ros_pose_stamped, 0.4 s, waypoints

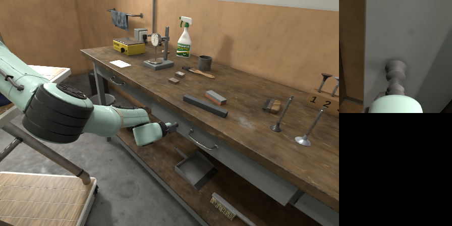R 882 111 30, 69 69 -20, -16 42 89, 40. Camera 819 -571 542, 2 83 -55, 100 2 7
pose: {position: {x: 0.8816, y: 0.1110, z: 0.0305}, orientation: {x: 0.138, y: 0.763, z: 0.520, w: 0.360}}
gripper: {position: 0.0400}

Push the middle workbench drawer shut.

pose: {position: {x: 0.9038, y: 0.1328, z: 0.0328}, orientation: {x: 0.137, y: 0.764, z: 0.518, w: 0.359}}
